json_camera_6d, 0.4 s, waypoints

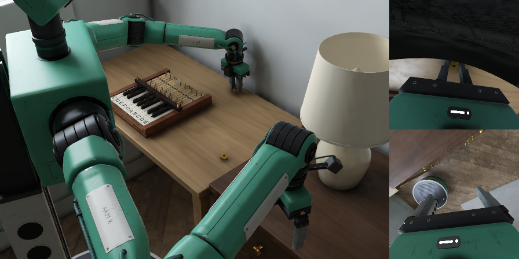R 183 192 990, 5 79 61, 33 56 -76, 110. L 162 -162 1875, 9 77 63, 64 44 -63, 25. Base. Camera 1824, -5 -79 -61
{"right": {"position": [0.183, 0.192, 0.990], "rotation": [0.942, -0.242, 0.234, 0.333, 0.563, -0.757], "gripper": 0.110}, "left": {"position": [0.162, -0.162, 1.875], "rotation": [0.767, -0.460, 0.448, 0.635, 0.440, -0.635], "gripper": 0.025}, "base": [0.000, 0.000, 0.000]}

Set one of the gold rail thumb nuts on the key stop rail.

{"right": {"position": [0.183, 0.192, 0.990], "rotation": [0.942, -0.242, 0.234, 0.333, 0.563, -0.757], "gripper": 0.110}, "left": {"position": [0.135, -0.209, 1.840], "rotation": [0.639, -0.534, 0.554, 0.764, 0.358, -0.537], "gripper": 0.000}, "base": [0.000, 0.000, 0.000]}
